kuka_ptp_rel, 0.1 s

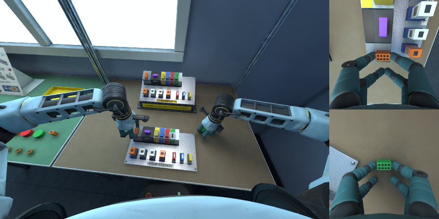R joints 76 68 -95 124 -105 78 -56, 379 -244 19, 0 0 -100, 41 -91 0, 28, tips 19 -22 131, 19 22 131, -19 22 131, -19 -22 131. L joints 85 47 -91 124 -96 88 -112, 375 126 94, 1 0 -100, -99 16 -1, 24, tips 19 17 131, 19 -23 132, -19 -5 128, -19 7 128. Torso joints 657. Base. Camera 129 -6 551, 62 -5 -78, -7 -100 0

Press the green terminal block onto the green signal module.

R: GRIP(8.7)
R: SET_thumb({thumb_x 0.0, thumb_y 1.0, thumb_z -1.0})
R: SET_index({index_x 0.0, index_y -1.6, index_z -0.9})
R: SET_middle({middle_x 0.0, middle_y -1.9, middle_z -1.0})
R: SET_ring({ring_x 0.0, ring_y 1.9, ring_z -1.0})
L: PTP_REL {A1 0.05, A2 -0.03, A3 0.05, A4 -0.02, A5 0.09, A6 0.06, A7 0.00}
L: GRIP(31.8)
L: SET_thumb({thumb_x 0.0, thumb_y 5.0, thumb_z 0.1})
L: SET_index({index_x 0.0, index_y -4.3, index_z -0.3})
L: SET_middle({middle_x 0.0, middle_y -7.0, middle_z 0.8})
L: SET_ring({ring_x 0.0, ring_y 6.7, ring_z 0.8})
